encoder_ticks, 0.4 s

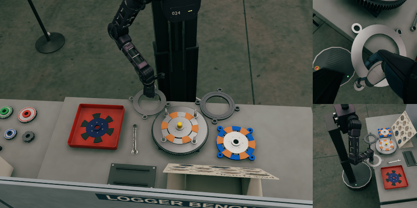R joints -24 30 -24 102 18 -66 49, 165 -172 851, -56 24 -79, 75 -25 -61, 17, tips 12 11 105, 17 41 101, 4 40 99, -10 42 97, -17 32 46. Torso joints 925. Base. Camera 1195 -214 2170, -58 2 -81, 14 99 -7
1772,2393,1769,3212,2250,1296,2605,17,12,11,105,17,41,101,4,40,99,-10,42,97,-17,32,46,925,0,0,2048

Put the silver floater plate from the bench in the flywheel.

1737,2390,1778,3252,2174,1326,2634,1,14,33,102,17,29,94,4,30,90,-9,37,94,-17,32,46,926,0,0,2048
